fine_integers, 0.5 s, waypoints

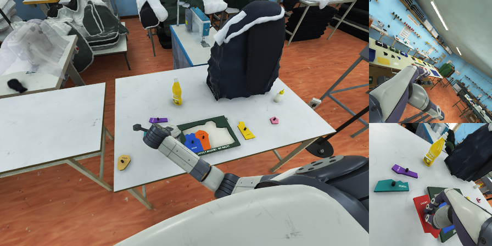R 510 -118 66, 0 0 -100, 68 -73 0, 1, tips 15 36 124, 24 49 125, 6 54 125, -10 42 57, -21 41 52. L 211 649 635, 31 94 -15, 94 -33 -12, 96, tips 15 12 123, 21 -106 124, 4 -106 125, -13 -107 122, -28 -104 102. Head -24 52. Camera 119 -30 711, 56 -25 -79, -40 -92 0
51025,-11832,6594,-29201,-11538,-79,83,1498,3572,12378,2390,4907,12517,625,5404,12501,-976,4161,5726,-2150,4056,5211,21067,64861,63477,-16118,-10180,-12671,9600,1501,1197,12309,2112,-10565,12424,397,-10618,12530,-1257,-10691,12154,-2815,-10437,10222,-4104,9085

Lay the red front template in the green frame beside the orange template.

51021,-11836,7493,-29195,-11552,-46,0,1599,4883,11976,2170,4223,12219,572,4610,12102,-1073,4279,5581,-2150,4156,5111,21079,64853,63458,-16115,-10186,-12666,9600,1500,1196,12309,2112,-10563,12425,397,-10616,12531,-1257,-10692,12153,-2815,-10436,10223,-4092,9079
